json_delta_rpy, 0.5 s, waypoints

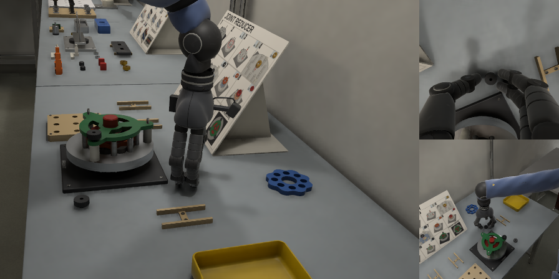R 599 -612 23, 0 1 -100, -74 -67 0, 33, tips 0 -28 177, 15 27 178, -15 27 178. Base. Camera 141 -1259 450, 56 72 -41, 81 -58 8

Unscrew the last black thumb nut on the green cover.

{"arm": {"position": {"x": -0.9, "y": -0.3, "z": 19.9}, "rotation": {"roll": 0.1, "pitch": 0.1, "yaw": -3.0}, "grip": 0.24, "thumb": {"thumb_x": 0.0, "thumb_y": -1.8, "thumb_z": 0.0}, "index": {"index_x": 0.0, "index_y": 0.7, "index_z": 0.0}, "middle": {"middle_x": 0.0, "middle_y": 1.0, "middle_z": 0.0}}, "base": {"forward": 0.0, "left": 0.1, "turn_left": 0.0}}
